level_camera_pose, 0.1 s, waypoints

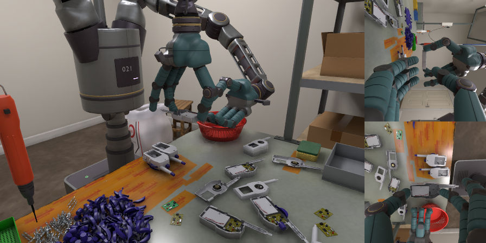R 11 231 730, -1 100 -1, -74 0 67, 90, tips 0 -61 232, 37 125 232, 0 57 235, -37 125 232. L 107 247 812, -73 0 -68, 0 -100 0, 39, tips 0 35 231, 37 -33 234, 0 -33 234, -37 -33 234. Camera 415, -1 35 94, 100 2 0
R503558432499600499426500567090t500500500i500500500m500500500r500500500 L527562453427500432500400500039t500500500i500500500m500500500r500500500

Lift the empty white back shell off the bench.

R503557434499600500422499562075t500511499m500483498 L527562453427501432500400499039
